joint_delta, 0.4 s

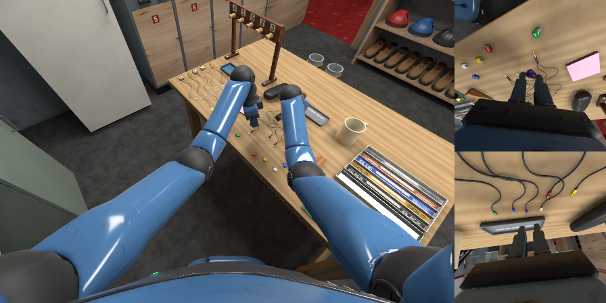R joints 2 41 61 -30 -70 46, 772 -340 50, 48 -48 -73, 71 71 0, 17. L joints -26 52 55 13 -97 -57, 655 -117 87, 6 -28 -96, 100 9 3, 20. Torso joints 622. Camera 102 -1 686, 56 -1 -83, -1 -100 0

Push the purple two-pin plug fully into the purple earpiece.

R481448495408594577500 L500500500500500500480
